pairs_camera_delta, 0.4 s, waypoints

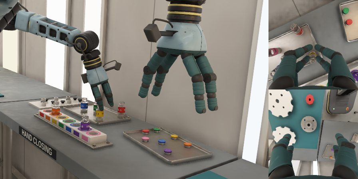R 77 13 609, -7 98 18, -70 -18 69, 112, tips 19 -66 131, 19 66 131, -19 66 131, -19 -66 131. L -99 50 1149, 26 93 26, 25 19 -95, 3, tips 19 11 129, 19 -9 129, -19 -16 131, -19 14 131. Base. Camera 332, 7 -98 -18

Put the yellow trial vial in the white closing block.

R: position x=+0 y=+0 z=+0 rotation rx=+0.0 ry=+0.0 rz=-0.1 | L: position x=+1 y=-4 z=+0 grip=-3 thumb thumb_x=+0 thumb_y=-3 thumb_z=-2 index index_x=+0 index_y=+5 index_z=-3 middle middle_x=+0 middle_y=+13 middle_z=-5 ring ring_x=+0 ring_y=-13 ring_z=-5 | base forward=+0 left=+0 turn_left=+0.0
